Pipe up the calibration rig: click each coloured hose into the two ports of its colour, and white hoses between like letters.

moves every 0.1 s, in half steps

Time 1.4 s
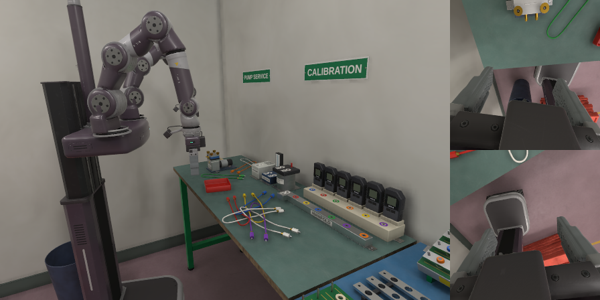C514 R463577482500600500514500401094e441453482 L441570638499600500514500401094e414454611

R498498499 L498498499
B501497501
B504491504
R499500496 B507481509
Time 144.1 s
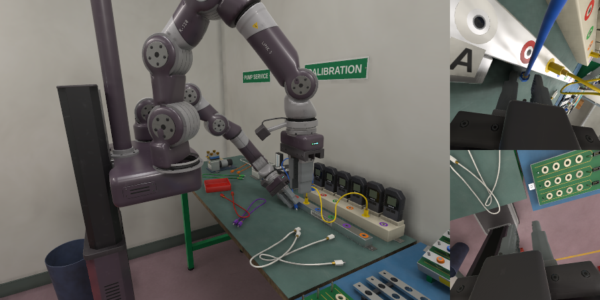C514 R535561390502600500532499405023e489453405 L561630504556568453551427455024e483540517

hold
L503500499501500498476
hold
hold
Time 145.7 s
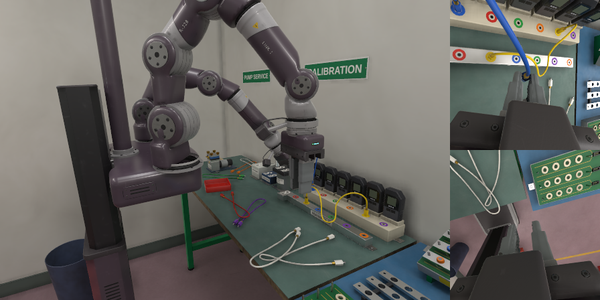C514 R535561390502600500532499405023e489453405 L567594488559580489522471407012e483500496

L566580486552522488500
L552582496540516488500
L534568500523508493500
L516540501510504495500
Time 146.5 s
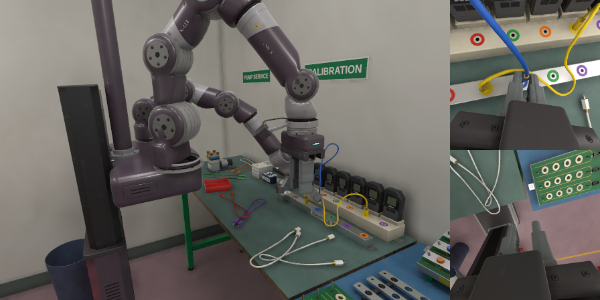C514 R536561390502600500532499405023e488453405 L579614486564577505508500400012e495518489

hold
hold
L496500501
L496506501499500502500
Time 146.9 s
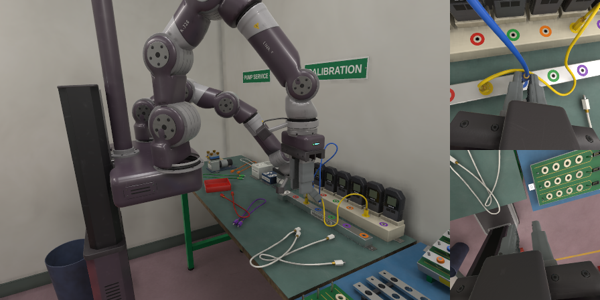C514 R536561390502600500532499405023e488453405 L579614486564577505508500400012e495518489

L495512503501500504500
L494516504501500504500
L493518502501500504500
L493516502501500503500
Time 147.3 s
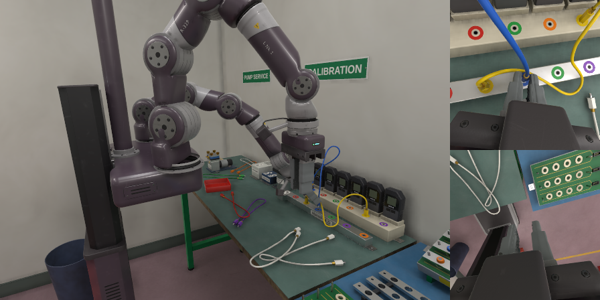C514 R536561390502600500532499405023e489453405 L579618486561579505508501400012e497519489

L496512501
hold
hold
L497498501
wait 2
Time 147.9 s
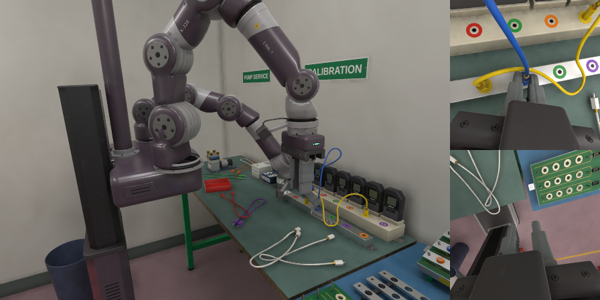C514 R536561390502600500532499405023e488453405 L579620486561579506508501400012e498521489

L499500502499500496500e498506499
L499502502
L497506501499500497500
L496510501
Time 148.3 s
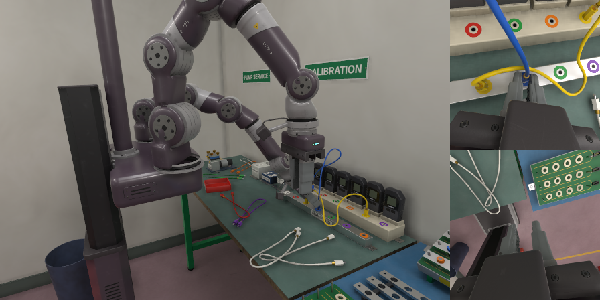C514 R536561390502600500532499405023e488453405 L579621487563578505508500400012e497523489

L496514501500500500500
L491520501501500504500
L491528501
L491532503498500506500
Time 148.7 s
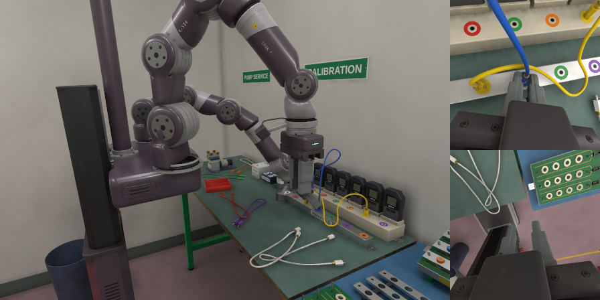C514 R535561390502600500532499405023e489454405 L579622486563577506508501400012e497525489

L488536504499500508500
L486540504499500510500
hold
hold
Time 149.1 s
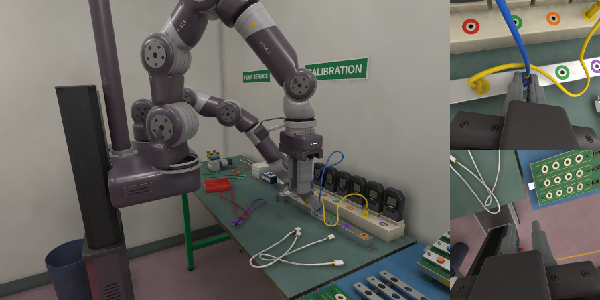C514 R535561390502600500532499405023e489454405 L579623486563578506509500400012e498526489

L489522503500502506500
L491512503499502502500
L493502502
L496496501498500499500
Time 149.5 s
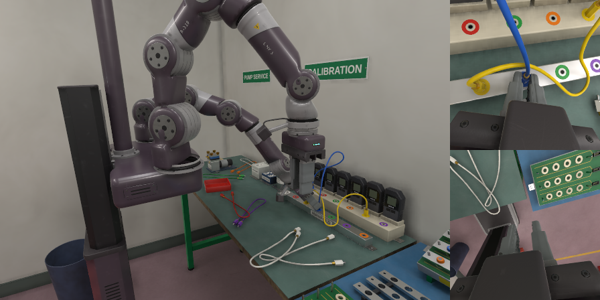C514 R536561390501600500532499405023e489454405 L579623486563577505508500400012e497526489

L496494501
L496494501501500498500
hold
hold
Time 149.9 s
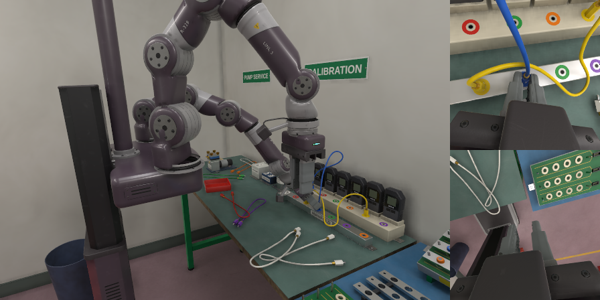C514 R536561390502600500532499405023e488453405 L579623486564577505508500400012e496526489

R489510528501506503500 L497494501500500500511
R484522560504514506500 L494490500
R487532591507524511500 L477474501
R491540611510530516500 L456456498
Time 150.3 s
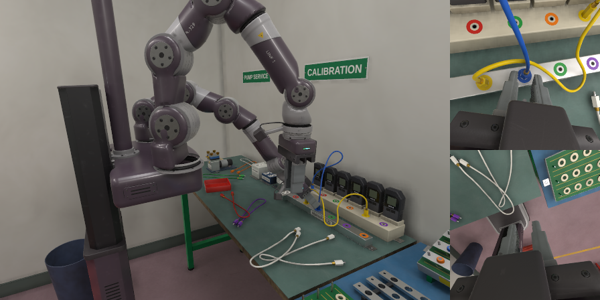C514 R534566404496600503520504402023e491455408 L576619486564577505508500400023e495523489

R486542620513534517500 L441428495
R475542622515538518500e523514518 L430406496502498501500e456392494
R467540620515540518500e513518519 L432392501508492501500e469376486
R466538617515540520500e508520520 L440392510514486502500e479378481
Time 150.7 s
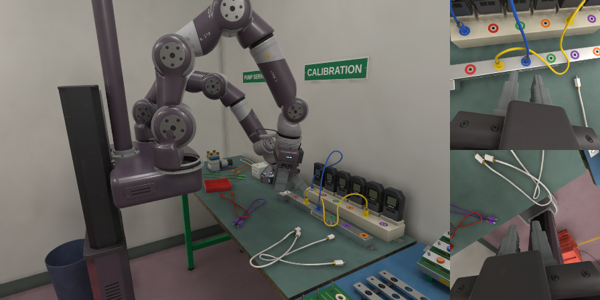C514 R529576430485598515490514401023e499461416 L563599486564576510512504401023e486502487

R468538618515542520500e510522520 L430416540517480506500e476398490
R467540620517544520500 L412446570520476509500
R468540618516544522500 L403462584521474513500
R468538618516544522500 L398466587522472518500
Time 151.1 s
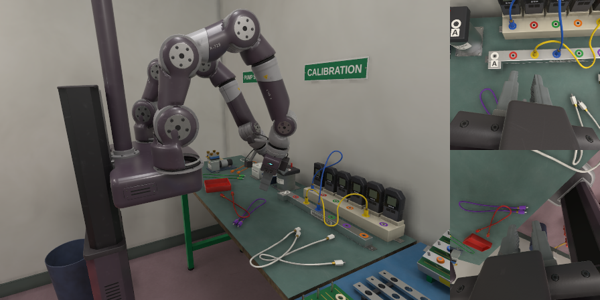C514 R523585455478593530458519411023e504469426 L546587500556577531527518405023e479483487

R468536618517544520500 L395470588520472523500
R466536615517546518500 L394472587517472526500
R469536614517546518500 L393472583511472531500
R469536614517544520500 L394472581506472533500
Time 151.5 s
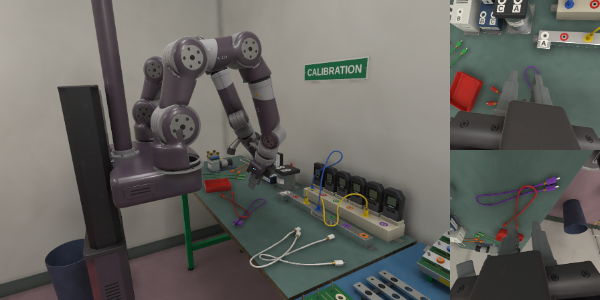C514 R516593480477585548429519433023e506479437 L524580517532582547539534414023e474472492

R467538613517544520500 L394474579501474536500
R464540610517544518500 L395474577494476536500
R459540606517544518500 L397474576485478533500
R455542605517542518500 L399474576478480529500
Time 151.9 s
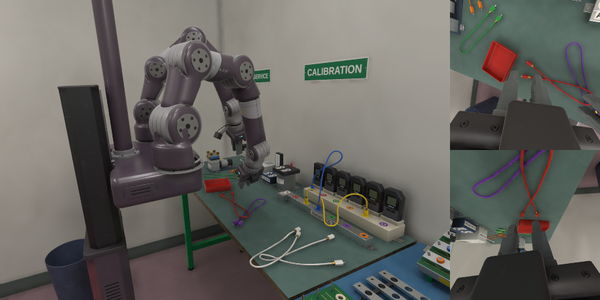C514 R508602504483576563409512460023e502492449 L502574534504590543544537418023e468462502

R452544602515542518500e482556587 L406474576474484523500e477480537
R452548602515542518500 L409472580471486518500
R460554603514538515500 L412472583467490510500
R465554600513532513500 L413472581469492505500
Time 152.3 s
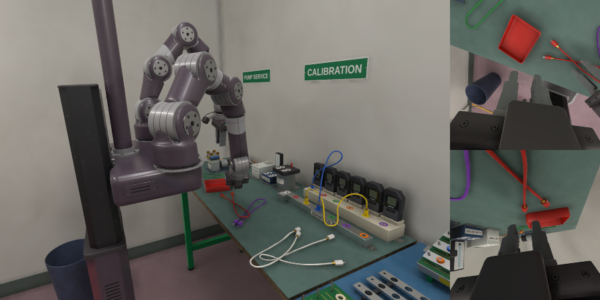C514 R499614527493568573401502488023e495506466 L483569551491597522548523415023e457455517

R474546580508522509500 L406470574473494500500
R485536552505512504500 L402470567477496494500
R494518523 L399470557480498489500
R498504506 L400472547483498488500
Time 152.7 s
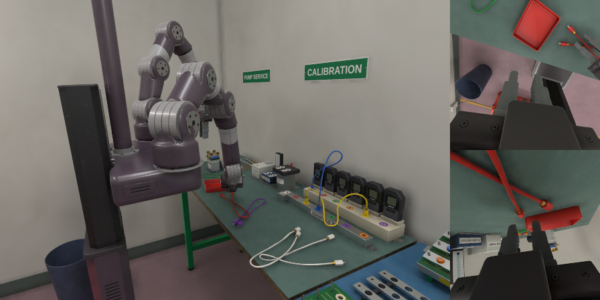C514 R497620537496566575400499496023e489517473 L462563566497600504551504414023e442451526

L417476540490500492500
L443482532497500497500
L473490518
L492496506499500502500
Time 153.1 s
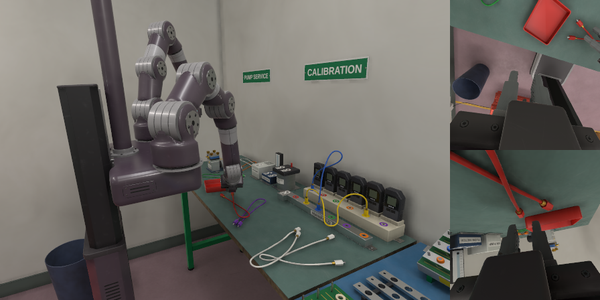C514 R497620537496565576400499496023e489517473 L452560571501600500551500414023e435450529

hold
hold
L497498497
hold
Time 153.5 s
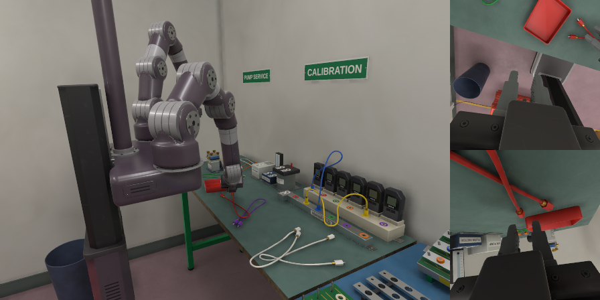C514 R497620537496565576400499496023e489517473 L452560571500600500551500414023e435450529

R499498496 L499498496
L500498494
hold
hold
hold
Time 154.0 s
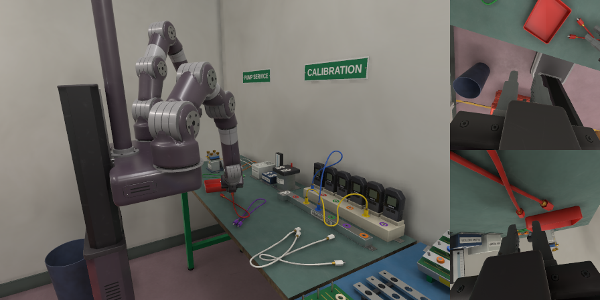C514 R497620537496565576400499496023e489517473 L452560571500600500551500414023e435450529

R503510509
R505522523
R507526530
R506524527503500499500
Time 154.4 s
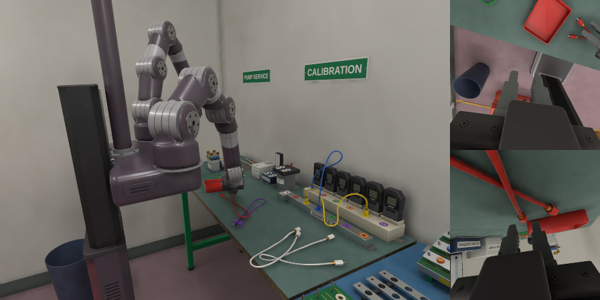C514 R498625541496566575400499496023e490522474 L452560571500600500551500414023e435450529

R503520522
R499516516
R498510508
R499504502
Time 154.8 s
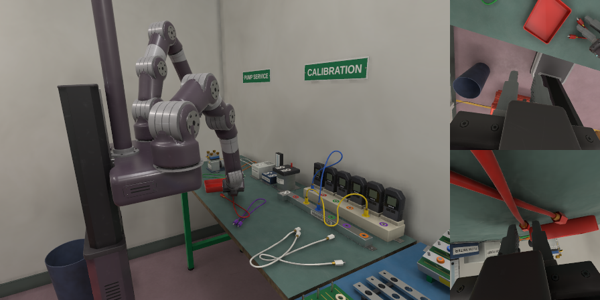C514 R498629545497565576400500496023e489528476 L452560571500600500551500414023e435450529

hold
hold
hold
R499498497500502500477
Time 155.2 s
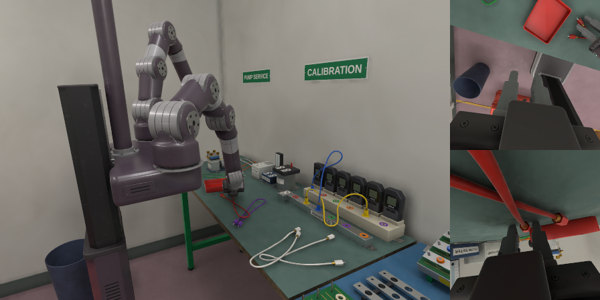C514 R498629545497565576400500496020e489528476 L452560571500600500551500414023e435450529

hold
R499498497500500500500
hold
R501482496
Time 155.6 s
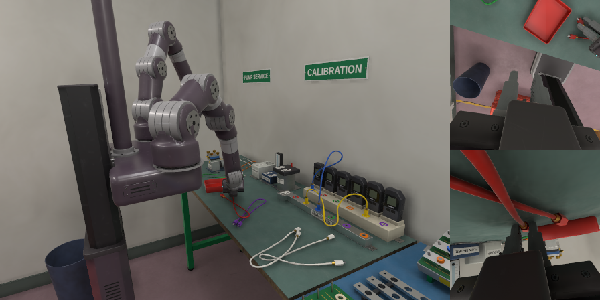C514 R498629545497565576400500496013e489528476 L452560571500600500551500414023e435450529

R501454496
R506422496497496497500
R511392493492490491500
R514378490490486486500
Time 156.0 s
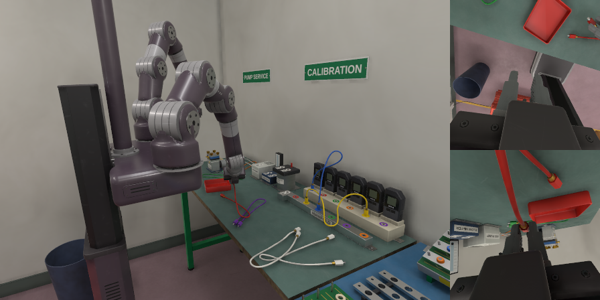C514 R500610544497568574400504492013e489512474 L452560571500600499551500414023e435450529

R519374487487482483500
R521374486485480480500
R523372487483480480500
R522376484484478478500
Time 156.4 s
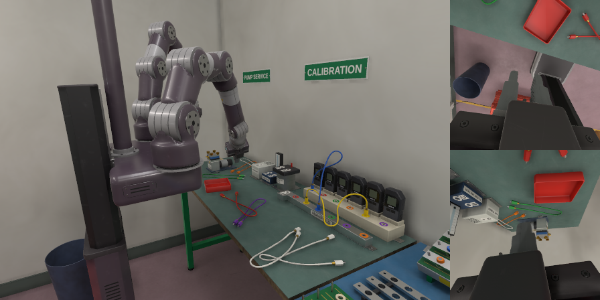C514 R505583541497575566404517477000e488486468 L452560571500600499551500414023e435450529

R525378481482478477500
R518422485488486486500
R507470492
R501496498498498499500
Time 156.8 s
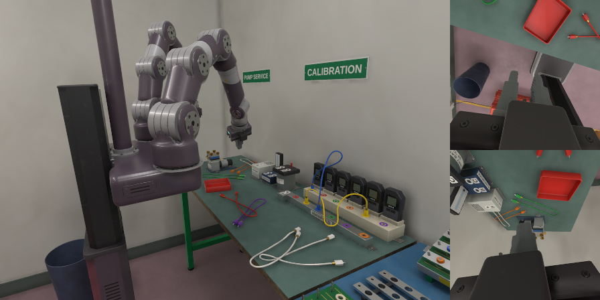C514 R507570539499580560408523468000e488471464 L452560571500600500551500414023e435450529

hold
hold
hold
R494524492503504503523
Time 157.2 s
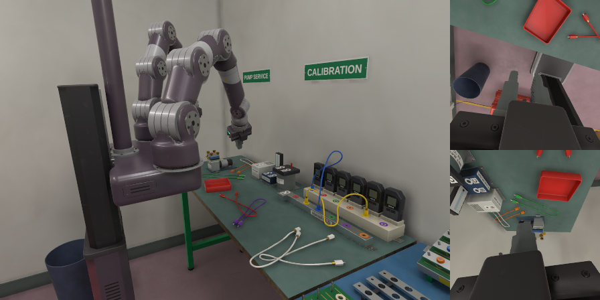C514 R507571539499580560408523468000e488471464 L452560571500600500551500414023e435450529

R492554487506510508500
R489580484513518513500
R485598482517524518500
R483608482518528521500
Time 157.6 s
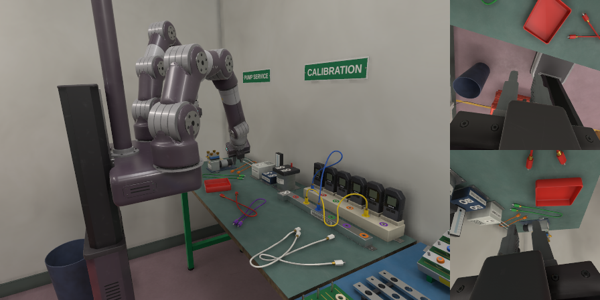C514 R505590537499574567402514483023e489485465 L452560571500600500551500414023e435450529

R484608484518530521500
R487606487519528519500
R490608492518526516500
R492588498511518510500
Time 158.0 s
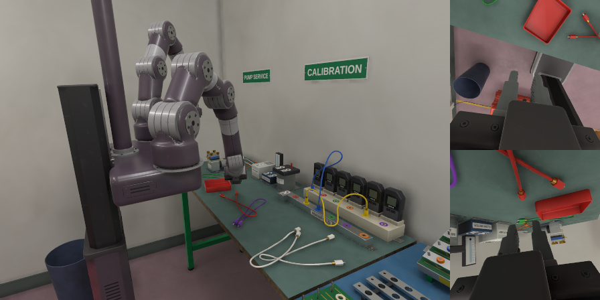C514 R502613535503565576400501503023e489508468 L452560571500600500551500414023e435450529

R495562503
R497528503502502501500
hold
hold
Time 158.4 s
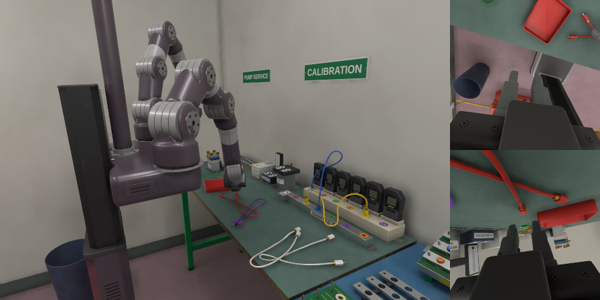C514 R502619536504564576400500505023e489517470 L452560571500600500551500414023e435450529

R501514511
R503528524
R503532528
R504532527
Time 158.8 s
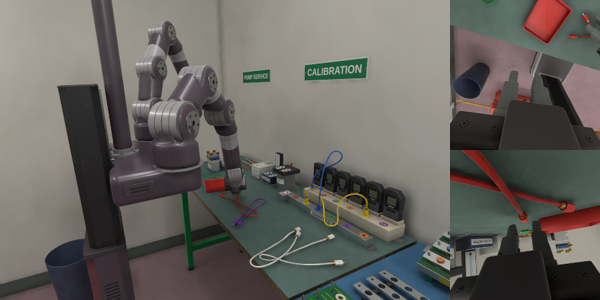C514 R503625541504565576400500505023e489523472 L452560571500600500551500414023e435450529

R503526522
R501518515
R499510508
R499504502
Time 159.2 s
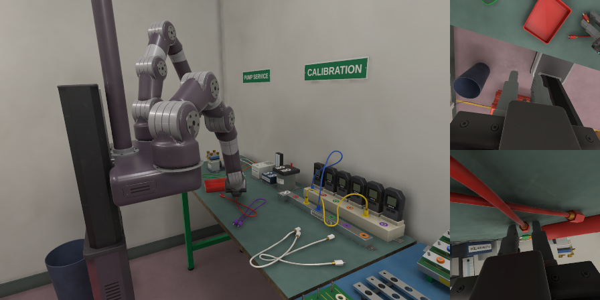C514 R503629545504564576400500505023e489529473 L452560571500600500551500414023e435450529

hold
hold
hold
R499498497500500500477
hold
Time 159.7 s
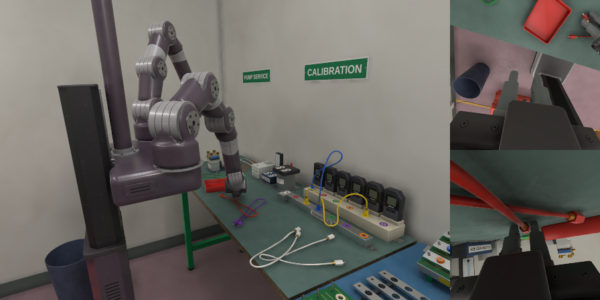C514 R503629545504565576400500505014e489529473 L452560571500600500551500414023e435450529

hold
hold
R501482498
R501454498
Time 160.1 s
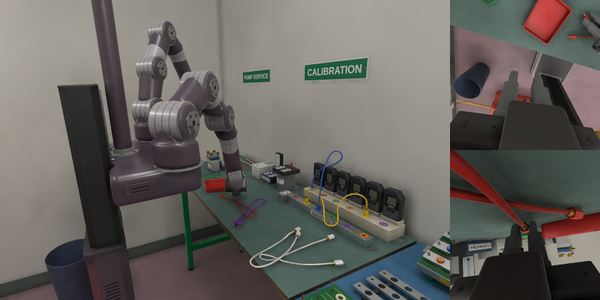C514 R503627545504564576400500505013e489528473 L452560571500600500551500414023e435450529

R506420496497496497500
R509392492492490491500
R513376492487486487500
R516374490486482485500
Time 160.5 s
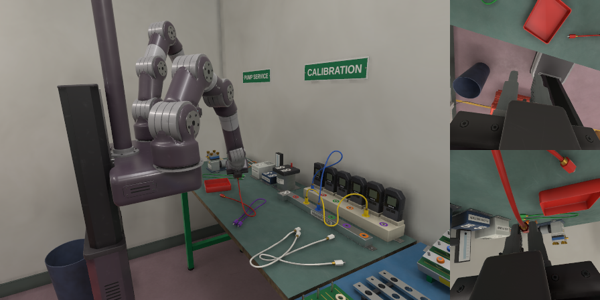C514 R505604543504569573400508498013e489507471 L452560571500600499551500414023e435450529

R518372491485480482500
R518374489483478480500
R521376486482478479500
R522382484482478479500
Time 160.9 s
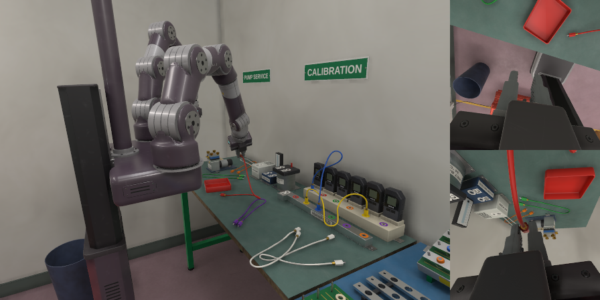C514 R510577541503577564404521480013e488482465 L452560571500600499551500414023e435450529

R520386483482478479500
R518398483483478480500
R518406483485480480500
R519406479485480480500
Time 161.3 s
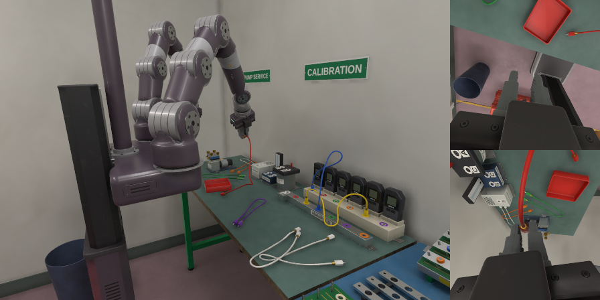C514 R514555538506583556413531463013e486463461 L452560571500600500551500414023e435450529

R523398476482478479500
R529392469478476476500
R535386465478474472500
R539388458478472472500
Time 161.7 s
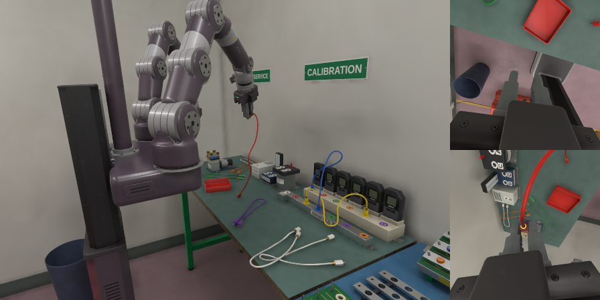C514 R520532532512589545428539442013e482454451 L452560571500600500551500414023e435450529

R548398449477474474500
R558442439478474472500
R564516435478472472500
R564572441477472474500
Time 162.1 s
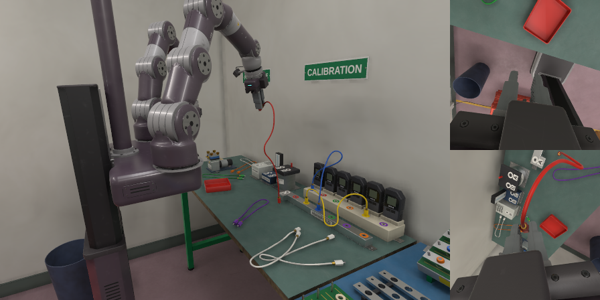C514 R532527519522592534450540423013e482451445 L452560571500600500551500414023e435450529

R560598457478474472500
R559608469478474472500
R558612477478472472500
R558610483480472472500
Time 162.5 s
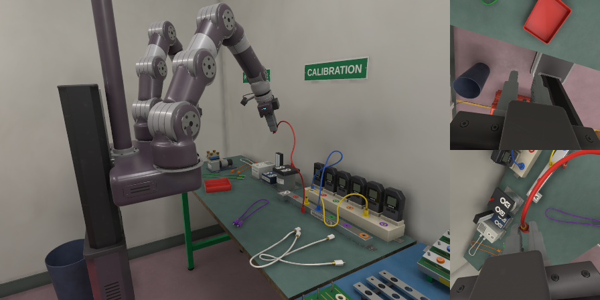C514 R545550514534591524474533409013e490458452 L452560571500600500551500414023e435450529

R561608486482474473500
R567606488481474475500
R573604488481474475500
R579596490483476475500
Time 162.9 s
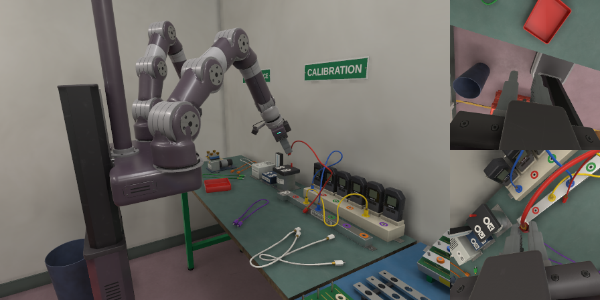C514 R560573512546587518497522402013e501472462 L452560571500600500551500414023e435450529

R585592492485476476500
R593588493485476476500
R597584494484478478500
R595586498486480479500
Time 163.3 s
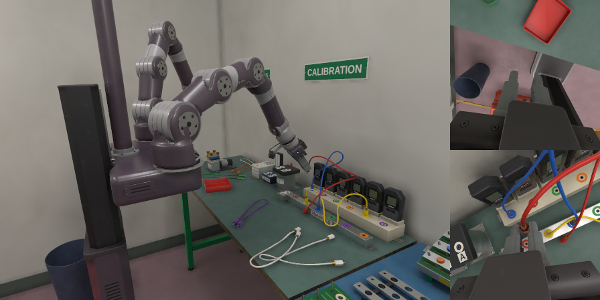C514 R580593510556581516516508402013e512492467 L452560571500600500551500414023e435450529

R590592500487482481500
R571584500490486484500
R548568501495490490500
R525544500
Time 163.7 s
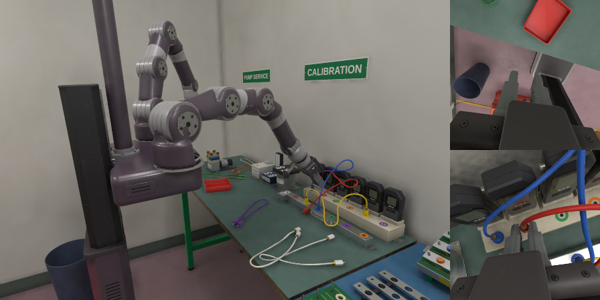C514 R593609511561578516525500403013e520515468 L452560571500600500551500414023e435450529

R509518499501498496500
hold
hold
hold
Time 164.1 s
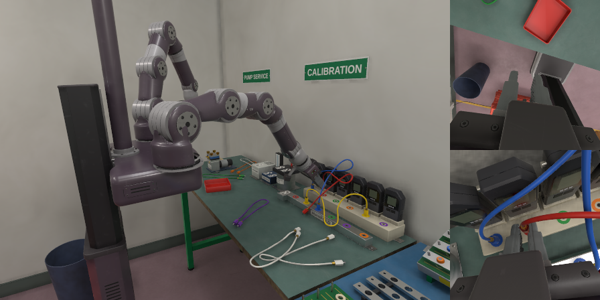C514 R594611511562577517525500403013e520519467 L452560571500600500551500414023e435450529

hold
R499500497
R504508495498500499500
R507516492
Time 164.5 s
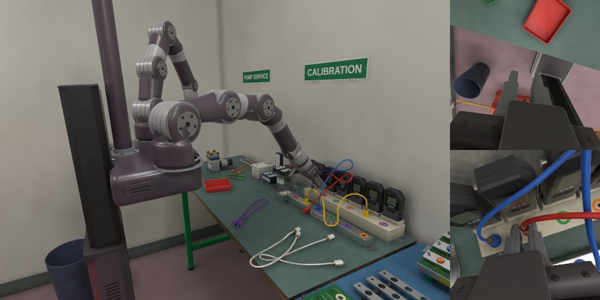C514 R595612511562577516525499403013e520520467 L452560571500600500551500414023e435450529

R506518494
R501514496
hold
hold
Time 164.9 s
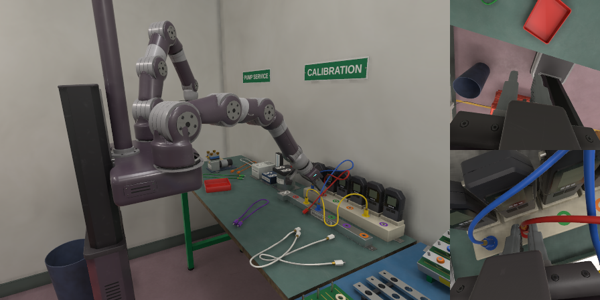C514 R595615510562577516525499403013e521524467 L452560571500600500551500414023e435450529

hold
R497500495501500498500
R497504495
R497508497
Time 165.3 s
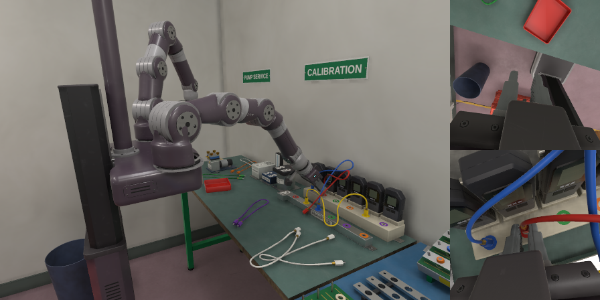C514 R595616510563576516525499403013e521524467 L452560571500600500551500414023e435450529

R497510497
R496514494499500502500
R494522492497500503500
R494530492496500505500
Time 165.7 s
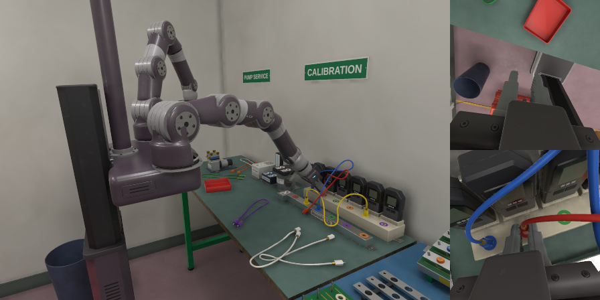C514 R595616510564576515525499403013e520526467 L452560571500600500551500414023e435450529

R494538492498500508500
R493538489497500510500
R491544489
hold
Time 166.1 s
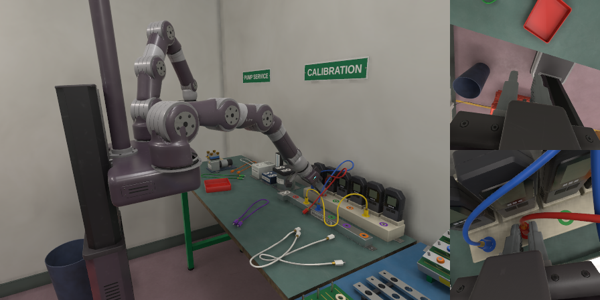C514 R596617511564576515524498403014e520529467 L451560571500600500551500414023e435450529

hold
R489530488498498508500
R490518491501498504500
R492508493
